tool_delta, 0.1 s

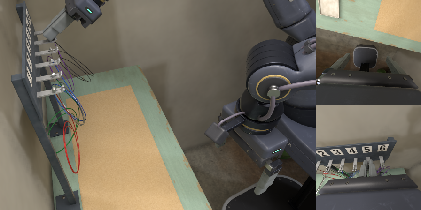R -236 305 544, -77 59 -26, -32 0 95, 5. L 158 457 309, 0 100 0, -46 0 89, 110. Camera 671, 0 69 72, 100 0 0

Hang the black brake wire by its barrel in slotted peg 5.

R500500505500500500495 L500500500500500500500
